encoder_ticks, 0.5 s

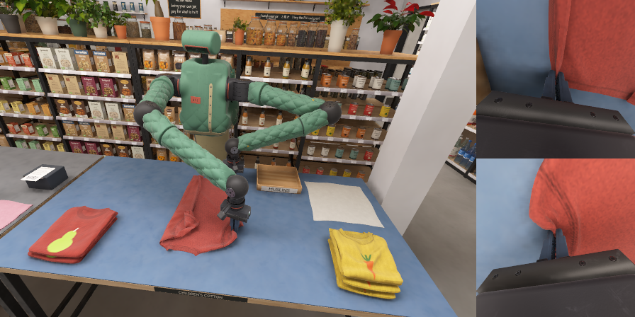R joints 90 -8 -113 58 -77 70 -99, 850 286 17, 0 1 -100, -29 -96 -1, 4. L joints 91 59 -116 134 72 -73 78, 520 242 15, 0 1 -100, -1 -100 -1, 5. Torso joints 652. Base. Camera 1505 324 711, -87 -5 -49, -9 100 5
3076,1955,763,2708,1168,2844,922,4,3085,2718,732,3576,2867,1217,2934,5,652,0,0,2048

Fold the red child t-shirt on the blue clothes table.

3098,1996,774,2770,1178,2795,899,6,3101,2684,729,3583,2867,1154,2975,0,649,0,0,2048
